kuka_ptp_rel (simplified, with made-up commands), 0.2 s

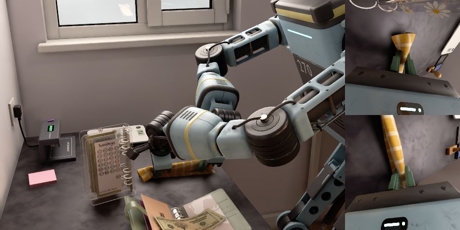R joints 96 -5 -108 83 -120 102 -97, 433 -10 22, 24 -49 -84, 11 -84 53, 14. L joints 83 20 -76 72 81 -56 51, 566 8 23, 8 -54 -84, 11 -83 54, 14. Torso joints 429. Base. Camera 600 1080 561, -7 -94 -32, -100 9 -2

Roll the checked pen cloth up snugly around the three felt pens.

R: PTP_REL {A1 0.49, A2 -0.76, A3 -0.89, A4 -0.59, A5 0.85, A6 0.13, A7 0.20}
R: GRIP(9.3)
L: PTP_REL {A1 -0.48, A2 0.48, A3 0.15, A4 0.64, A5 -0.02, A6 1.10, A7 -0.36}
L: GRIP(8.9)
